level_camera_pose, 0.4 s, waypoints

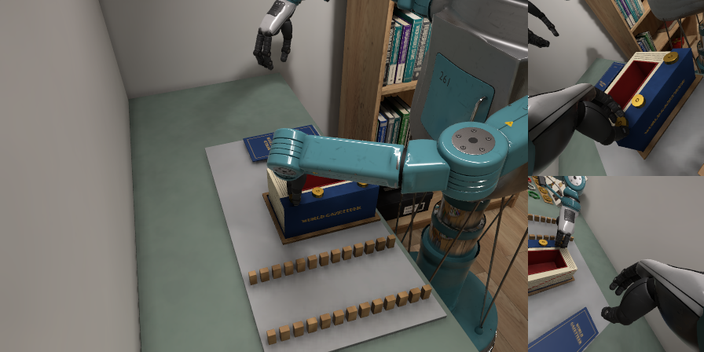R 6 437 979, 0 100 0, -76 0 -65, 35, tips 15 22 124, 24 72 126, 6 72 125. L 35 620 682, 0 100 0, 1 0 -100, 16, tips 17 -31 124, 25 -61 125, 6 -62 125. Base. Camera 748, -3 64 77, 100 5 0
R502609495500600500424500435035t500500500i500500500m500500500 L509655420500600500501500400016t500500500i500500500m500500500 B500500500

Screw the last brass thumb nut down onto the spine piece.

R503612488500600500436500423035t499500500i501500500 L509655420500600500501500400019t500501500i500497500m500498500
